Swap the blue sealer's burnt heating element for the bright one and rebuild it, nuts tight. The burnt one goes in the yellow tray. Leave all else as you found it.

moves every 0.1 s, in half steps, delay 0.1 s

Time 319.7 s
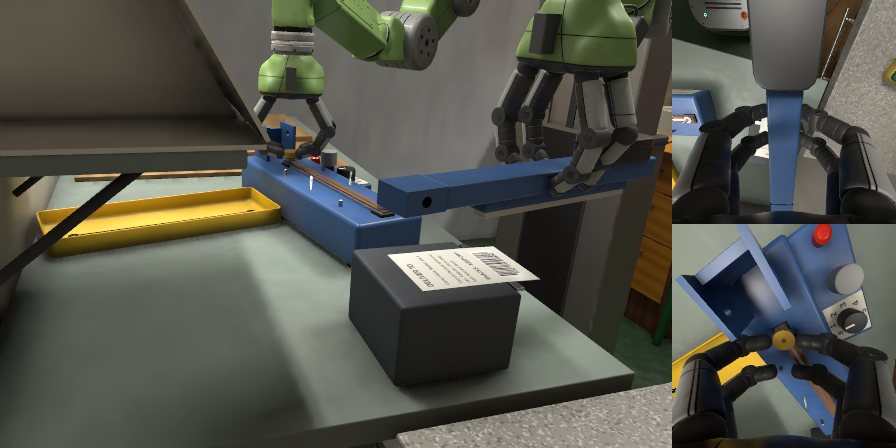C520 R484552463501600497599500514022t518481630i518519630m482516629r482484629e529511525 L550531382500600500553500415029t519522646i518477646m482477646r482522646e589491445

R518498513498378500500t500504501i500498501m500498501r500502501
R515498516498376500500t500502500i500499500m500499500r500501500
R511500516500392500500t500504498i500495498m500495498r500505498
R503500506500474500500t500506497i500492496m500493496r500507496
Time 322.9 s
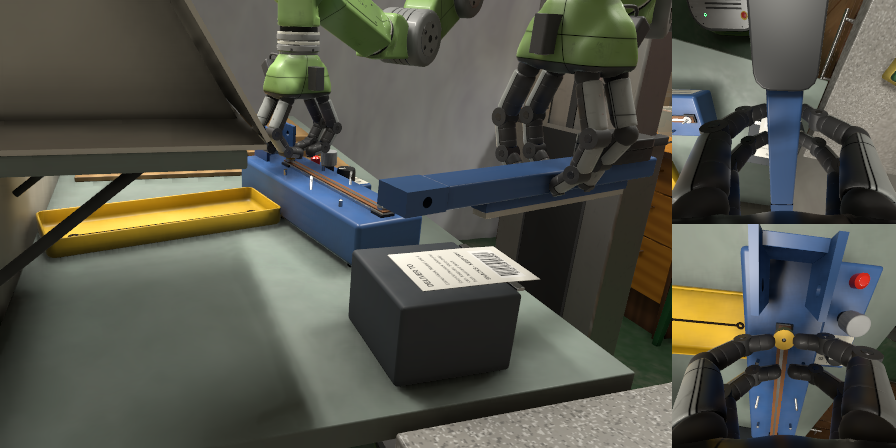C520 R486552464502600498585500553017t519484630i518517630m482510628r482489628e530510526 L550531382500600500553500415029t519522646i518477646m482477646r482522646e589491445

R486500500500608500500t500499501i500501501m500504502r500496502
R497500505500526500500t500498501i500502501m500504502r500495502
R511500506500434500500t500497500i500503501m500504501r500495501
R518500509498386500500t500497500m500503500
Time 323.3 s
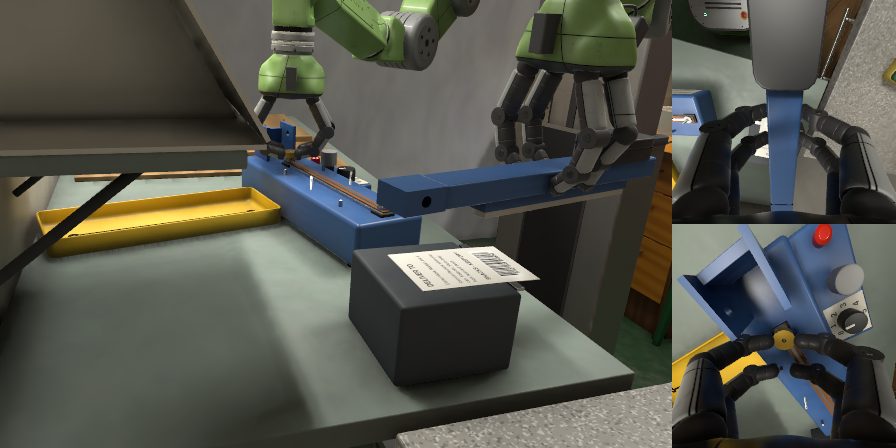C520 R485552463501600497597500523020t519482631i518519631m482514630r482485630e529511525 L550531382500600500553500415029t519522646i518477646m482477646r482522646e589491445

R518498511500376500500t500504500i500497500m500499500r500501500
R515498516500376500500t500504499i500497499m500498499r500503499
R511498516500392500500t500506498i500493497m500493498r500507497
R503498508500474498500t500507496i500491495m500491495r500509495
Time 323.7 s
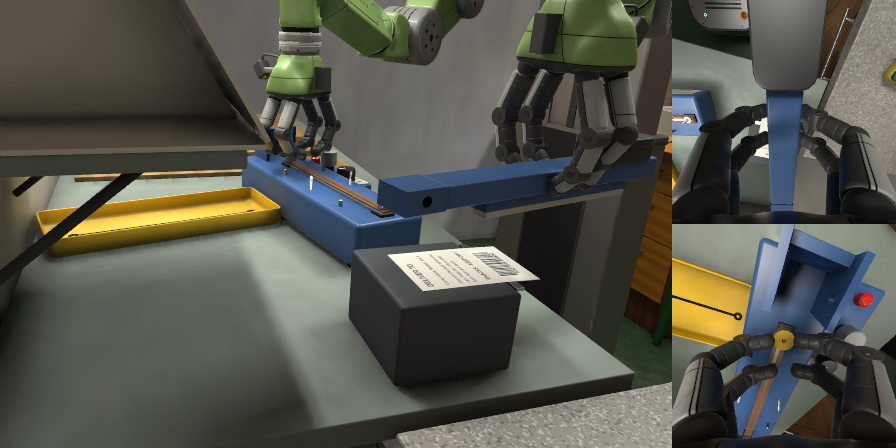C520 R487552465502600498554500584017t519484631i518517630m482514630r482486630e530509526 L550531382500600500553500415029t519522646i518477646m482477646r482522646e589491445

R495498495500566500500i500492496m500493496r500507496
R489500492500616500500t500507497i500492497m500495498r500505498
R487500492498624500500t500506498i500494498r500502500
R485500496498624500500t500502499i500498499m500500501r500500501
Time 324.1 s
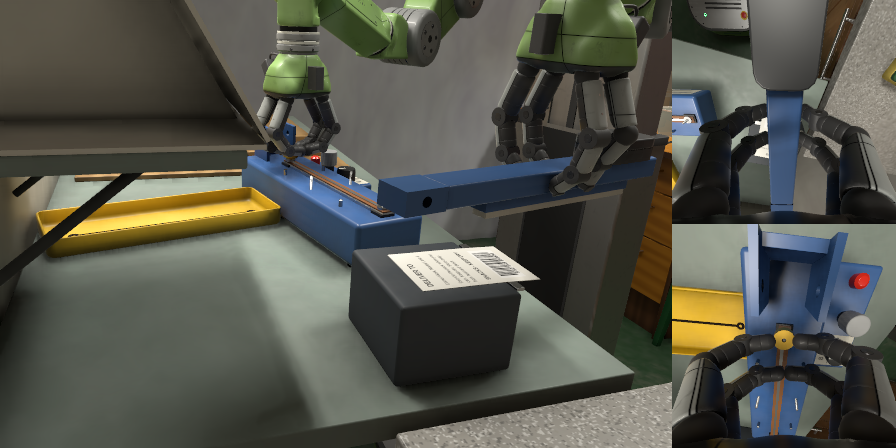C520 R486552464502600497585500553016t519485630i518516630m482507626r482493626e530510526 L550531382500600500553500415029t519522646i518477646m482477646r482522646e589491445

R486500500500610500500t500499500i500500499m500502500r500498500
R498502502500528500500t500498500i500501500m500503500r500497500
R511500504500436500500t500497500i500502500m500504500r500496500
R518500509500386500500t500497500i500503500
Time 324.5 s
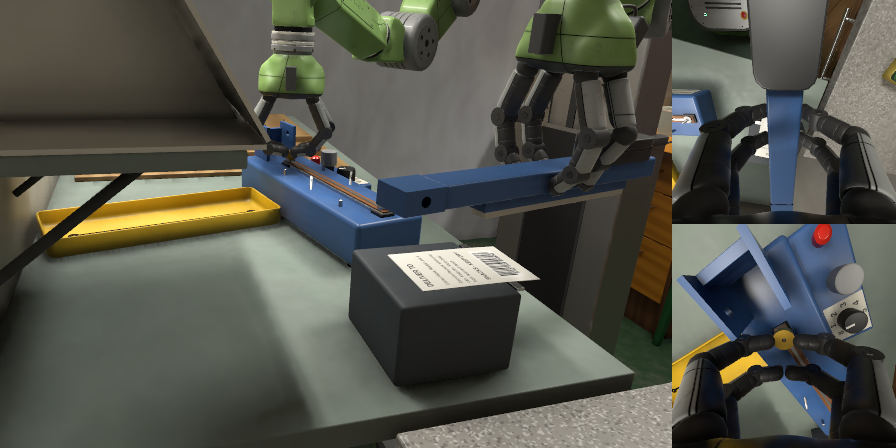C520 R484552463500600497599500512018t519483630i518517629m482509627r482491627e529511524 L550531382500600500553500415029t519522646i518477646m482477646r482522646e589491445

R518498513500374500500t500503500i500501501m500504503r500496503
R515498516498374500500t500506499i500496500m500499502r500501502
R511498516498392498500t500507498i500493498m500496500r500504500
R503500508500476498500i500495498m500496499r500504499
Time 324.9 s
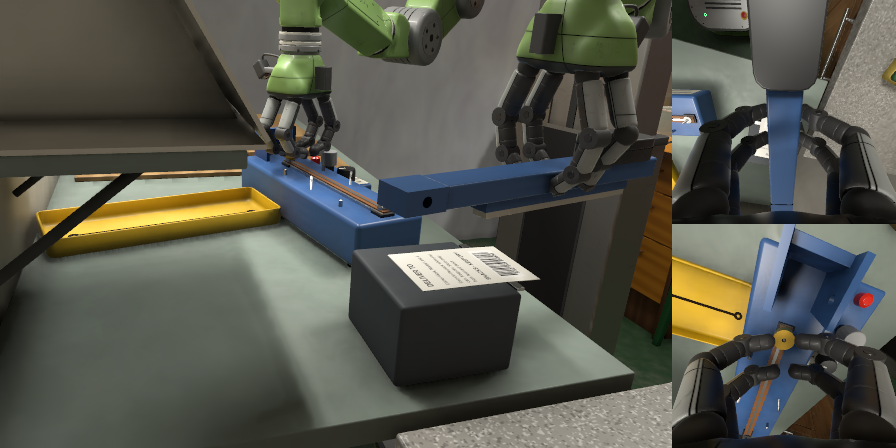C520 R487552465502600498554501584017t519485630i518518630m482511629r482488629e530509526 L550531382500600500553500415029t519522646i518477646m482477646r482522646e589491445

R495500497500566500500
R490500491500614500500i500497499
R487500492500626500500t500503499i500498500
R483500497500628500500t500501500i500499500
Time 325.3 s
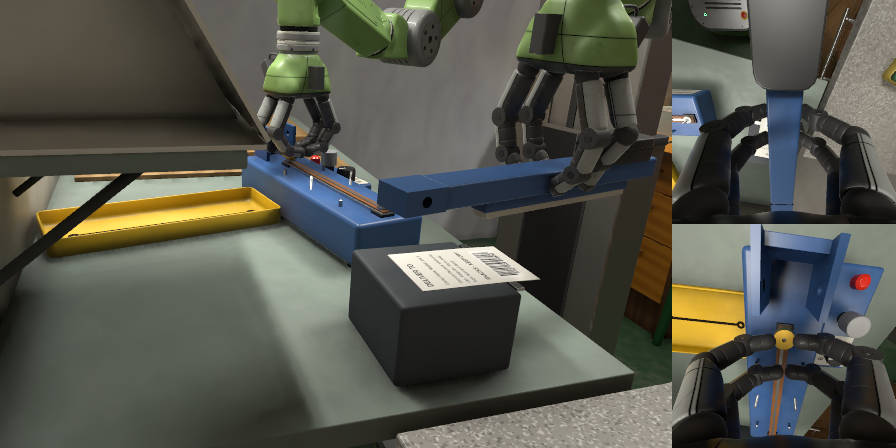C520 R486552464502600497584500555016t519485630i518517629m482508628r482491628e530510526 L550531382500600500553500415029t519522646i518477646m482477646r482522646e589491445

R486500500500612500500t500499500i500501500m500501500r500499500
R498502502500528500500t500498500m500502500r500498500
R511502506500438500500t500497500i500502500m500503500r500497500
R518500509498388500500t500497500i500503500m500503500r500497500
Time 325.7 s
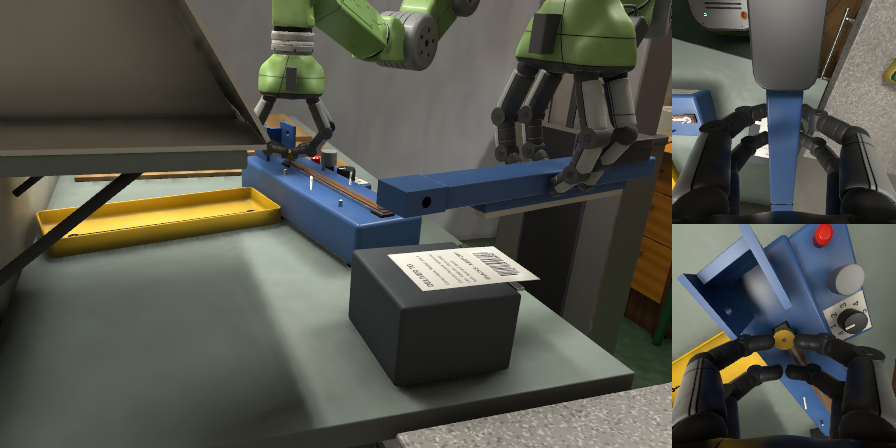C520 R484552463500600497599500513018t519483630i518518629m482509628r482490628e529511524 L550531382500600500553500415029t519522646i518477646m482477646r482522646e589491445

R518498513498376500500t500502500i500498501m500504502r500496502
R515496516500376500500i500496501
R511498516500392500500t500503500i500496501r500498502
R503498506500474500500t500502500i500500499m500500501r500500501
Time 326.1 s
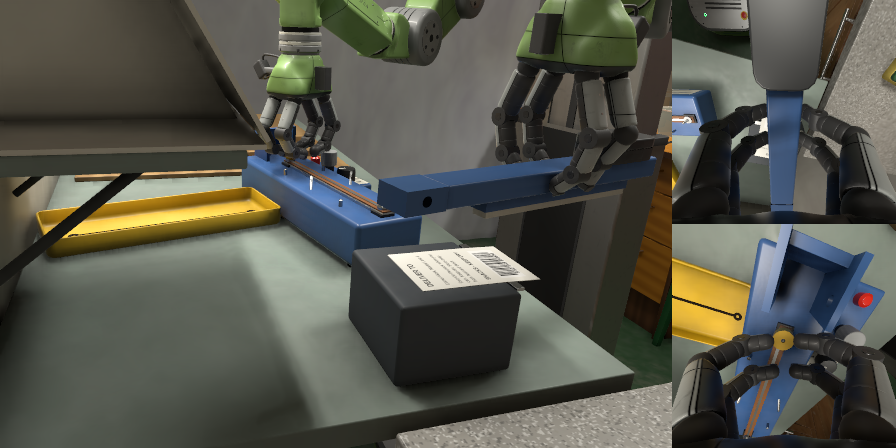C520 R488552465502600498554500584017t519483631i518517630m482513630r482486630e530509527 L550531382500600500553500415029t519522646i518477646m482477646r482522646e589491445

R495500495500564500500t500505498i500496497m500495498r500505498
R488500490500614500500
R485500492500624500500t500503499i500497500m500497499r500503499
R484500499498622500500t500501500i500499500m500502501r500498501
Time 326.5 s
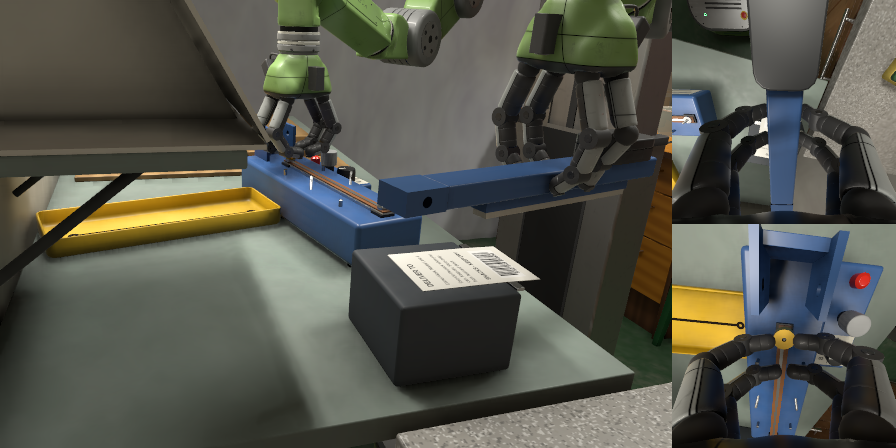C520 R486552464501600498584500554016t519485630i518517629m482509628r482490628e530510526 L550531382500600500553500415029t519522646i518477646m482477646r482522646e589491445

R486500500498612500500t500498501i500500501m500504502r500496502
R490500504500572500500t500497500i500501500m500505501r500495501
Rt500497500i500502500m500505501r500495501
R501500504t500497500i500503500
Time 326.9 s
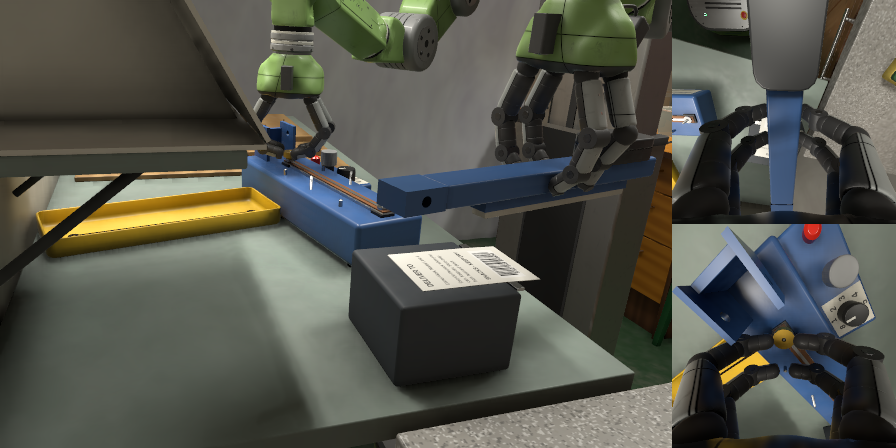C520 R483552463500600497600500493019t519482631i518517630m482513630r482486630e528512524 L550531382500600500553500415029t519522646i518477646m482477646r482522646e589491445

R502498502498500500500t500499500
R500498502i500501500m500503500r500497500
R501498504i500499500m500503500
R501498504500492500500
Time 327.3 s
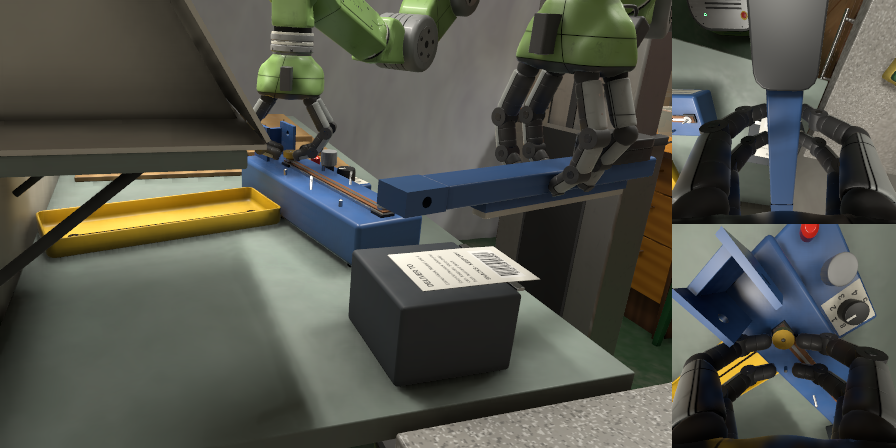C520 R483552463499600497600500492023t519481631i518520630m482517630r482483630e528512524 L550531382500600500553500415029t519522646i518477646m482477646r482522646e589491445

R507498505500454500500
R515498506500412500500i500500501
R518500509500386500500
R518500511500378500500t500504500i500498500m500498500r500502500
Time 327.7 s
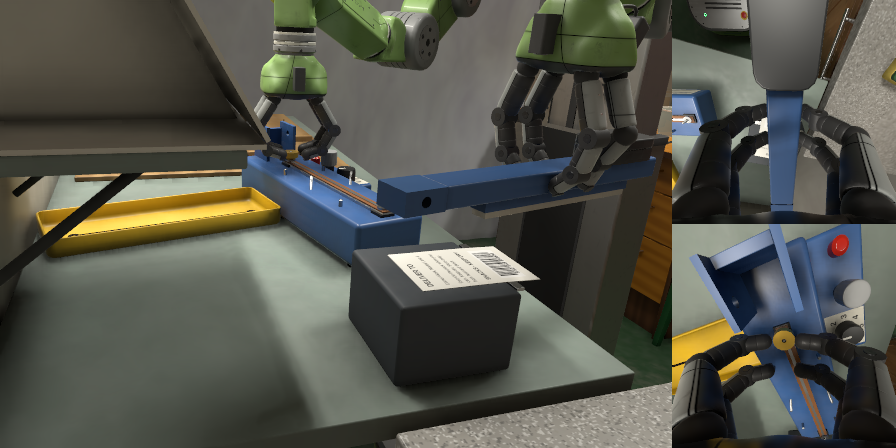C520 R485552463501600497594500533022t519481631i518519630m482518630r482482630e529511525 L550531382500600500553500415029t519522646i518477646m482477646r482522646e589491445

R515498516500374500500t500501500i500499500m500499500r500501500
R511498516500392500500t500503499i500496498m500496499r500504499
R503498508500474500500t500504498i500493497m500493497r500507497 Lt499467483i501546472m501545472r501454471
R495498495500566500500t500507496i500490495m500490495r500510495 Li501546472m501545472r501454471
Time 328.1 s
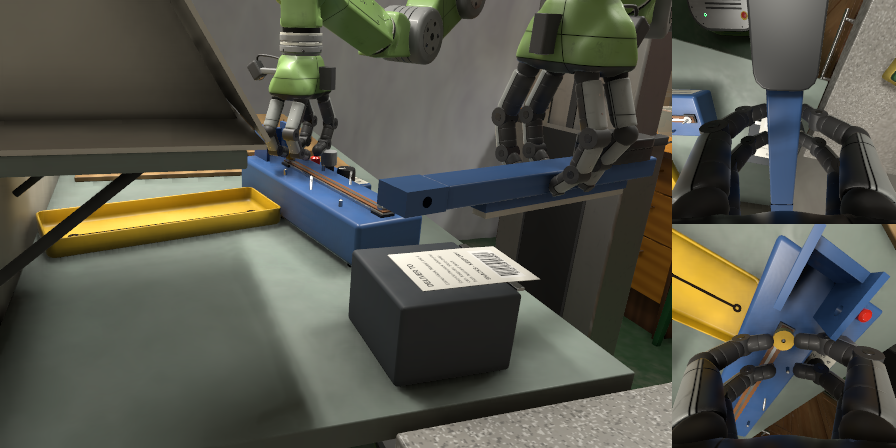C520 R488552466503600499543500590018t519483630i518517630m482516630r482484630e531509527 L550531382500600500553500415029t519522646i518477646m482477646r482522646e589491445

R488500490500616500500t500505497i500493497m500494497r500506497 Li501546472m501546472r501454471
R487500492498624500500t500503499i500496499m500499500r500501500 Li501546472m501546472r501454471
R483500497498624500500t500501500i500498500m500503502r500497502 Li501546472m501546472r501454471
R484500501498608500500t500499500i500501500m500504502r500496502 Li501546472m501546472r501454471
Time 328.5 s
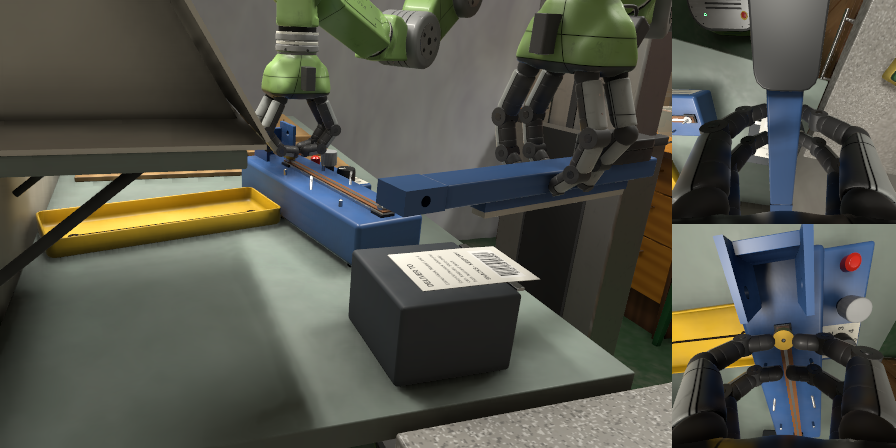C520 R485552464501600497594501533016t519484630i518516629m482510627r482490627e529511525 L550531382500600500553500415029t518522646i518477646m482477646r482522646e589491445

R496500503500526500500t500498500m500505501r500495501 Li501546472m501546472r501454471
R511502504500436500500i500501500 Li501546472m501546472r501454471
R518500509500386500500 Li501546472m501546472r501454471
R518498513500376500500t500503501i500501501m500500502r500500502
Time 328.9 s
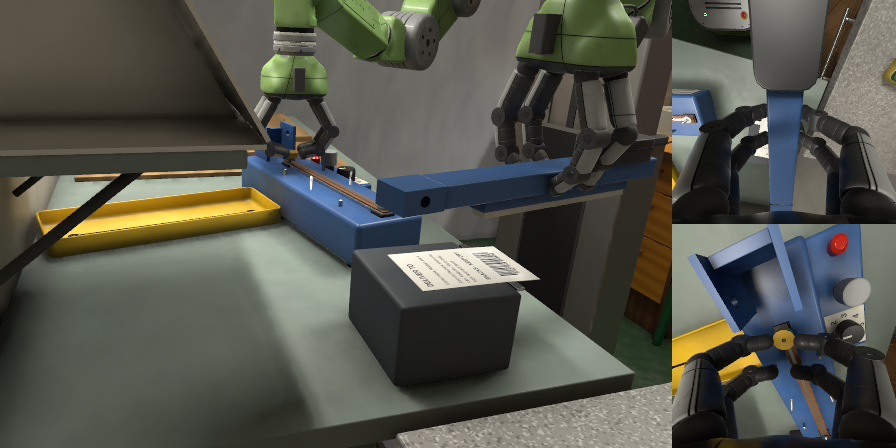C520 R485552463501600497594500533019t519482630i518518629m482514628r482486628e529511525 L550531382500600500553500415029t518522646i518477646m482477646r482522646e589491445

R515498516500374500500t500504500i500497500m500498501r500502501
R511500516500392500500t500505499i500495499m500496500r500504500
R503500508500476498500t500504498m500496498r500504498
R495500497500566498500t500504498
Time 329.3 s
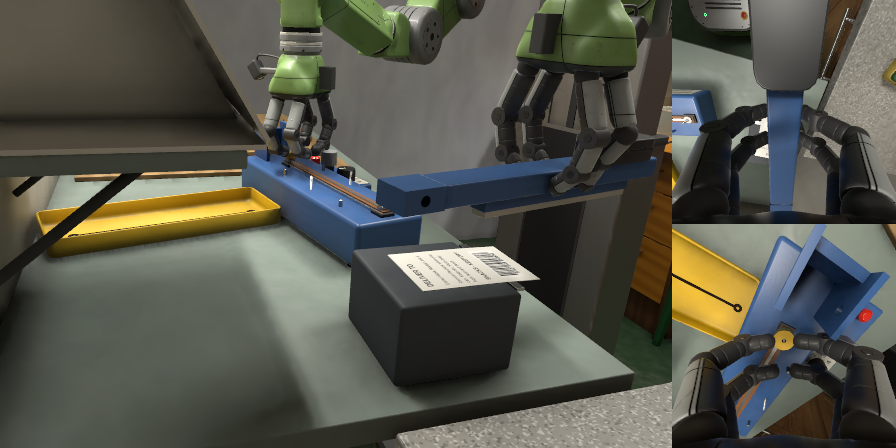C520 R488552466502600498544500590017t519484631i518517630m482512629r482488629e531509527 L550531382500600500553500415029t518522646i518477646m482477646r482522646e589491445

R489500492500614500500
R487502492500626500500t500503499i500497499
R483502497500626500500t500501500i500499500
R486500500498610500500t500499500i500501500m500501500r500499500
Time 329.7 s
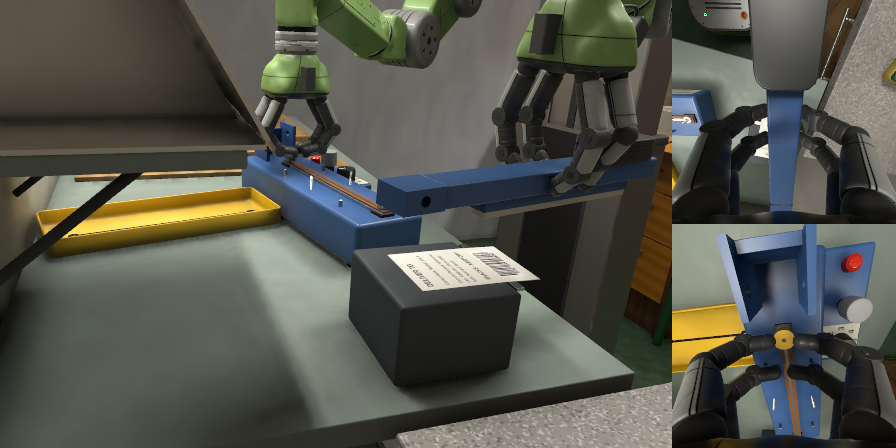C520 R485552463501600497594500534016t519485630i518517630m482511628r482489628e529510525 L550531382500600500553500415029t518522646i518477646m482477646r482522646e589491445

R496502503498528500500t500498500m500502501r500498501
R511502504500438500500t500497500i500502500m500503501r500497501
R518500509500388500500i500502500m500503500
R518498513500376500500t500501500i500501501m500502502r500498502
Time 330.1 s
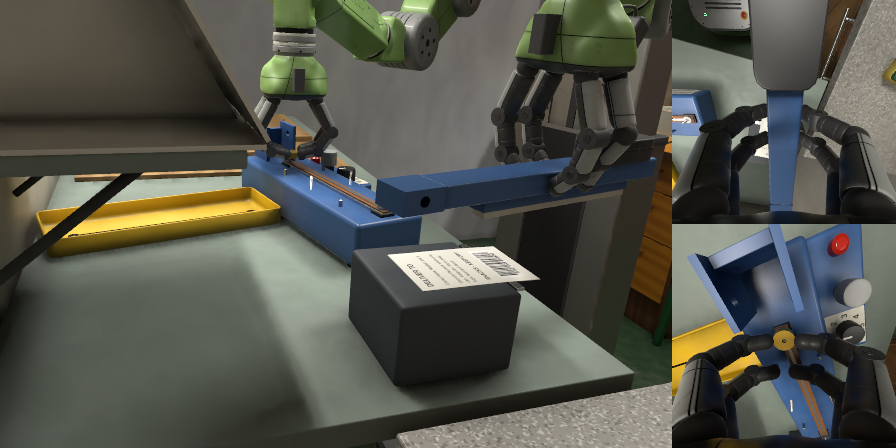C520 R485552463501600497594500534020t519482630i518518630m482513629r482487629e529511525 L550531382500600500553500415029t518522646i518477646m482477646r482522646e589491445

R515496516500376500500t500505499i500496499m500497500r500502500
R511498516500392500500t500508498i500492497m500493498r500507498
R503498506500474500500t500508497i500490496m500491496r500509496
R495500497500566500500t500505498i500494498m500496498r500504498
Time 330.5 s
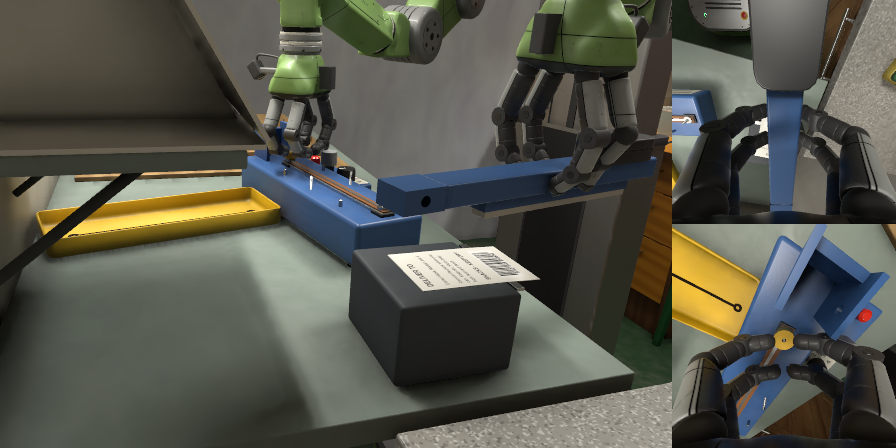C520 R488552466503600499543500590017t519484630i518517629m482510628r482490628e531509527 L550531382500600500553500415029t518522646i518477646m482477646r482522646e589491445

R489500492500616500500t500505497m500498499r500502499
R487502494498626500500t500504498i500495498
R483502497498626500500t500501499i500498499
R486502500498610500500t500499500i500501500m500501500r500499500
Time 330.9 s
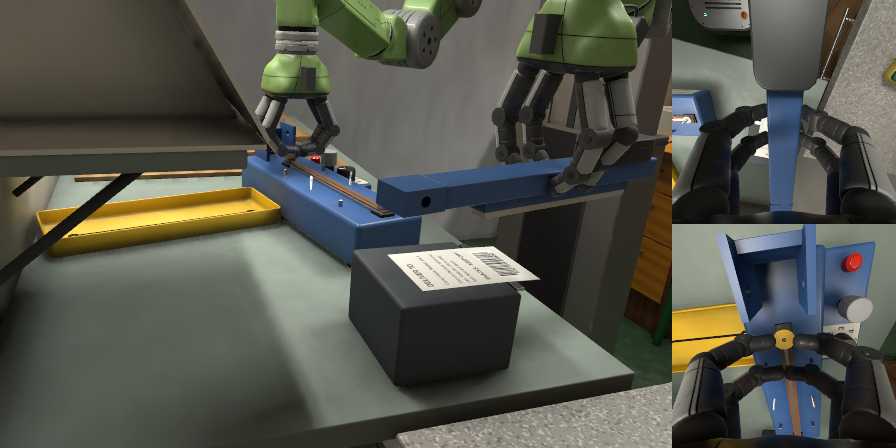C520 R485552463500600497594501534016t519485630i518517629m482507627r482493627e529511525 L550531382500600500553500415029t518522646i518477646m482477646r482522646e589491445

R497502505500528498500t500498500m500502500
R511500506500438498500t500497500i500503500m500503500r500498500
R518500509500388500500t500497501i500503500m500503500r500497500
R518498511498376500500t500502500i500501501m500504503r500497503
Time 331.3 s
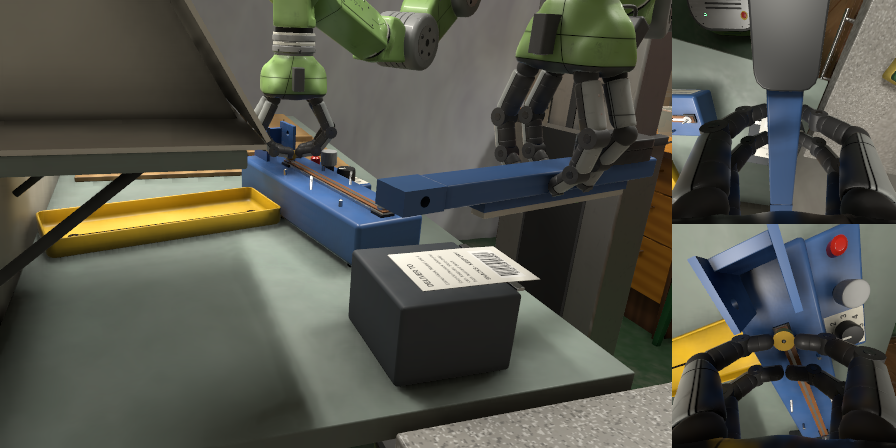C520 R485552464501600497594500533020t519482630i518518629m482509627r482492627e529511525 L550531382500600500553500415029t518522646i518477646m482477646r482522646e589491445

R515498516498374500500t500506500i500496500m500500502r500499502
R511498516500392500500t500508498i500493498m500497500r500503500
R503498506500474500500t500505499i500495499r500504499
R497500494500564500500t500504498i500496499m500497499
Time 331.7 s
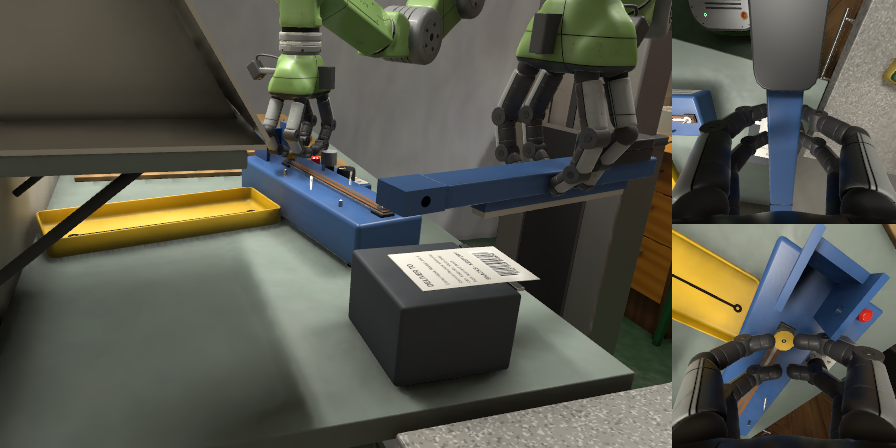C520 R488552466503600499543500590017t519484631i518517629m482509628r482491629e531509527 L550531382500600500553500415029t518522646i518477646m482477646r482522646e589491445

R490500491500614500500t500504498m500498500
R487502494500628500500t500502499i500498499m500499500
R483502497500630500500t500501500i500499500m500501500
R486500500500610500500t500499500i500501500r500499500
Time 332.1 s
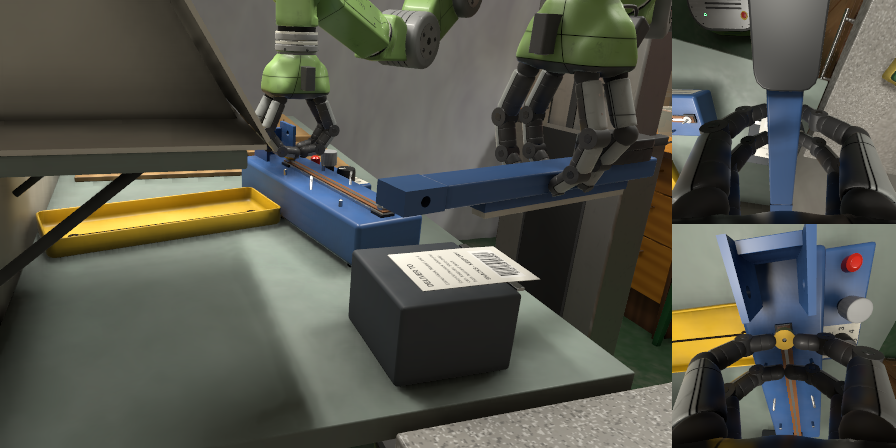C520 R485552463501600497594500534016t519485630i518517629m482508628r482493628e529511525 L550531382500600500553500415029t518522646i518477646m482477646r482522646e589491445

R499500504498528500500t500498500m500502500r500498500
R511500506498438500500t500498500i500502500m500503500r500497500
R518500509500388500500t500497500i500503500m500503500r500496500
R518498511500376500500t500502500i500499500m500499500r500501500
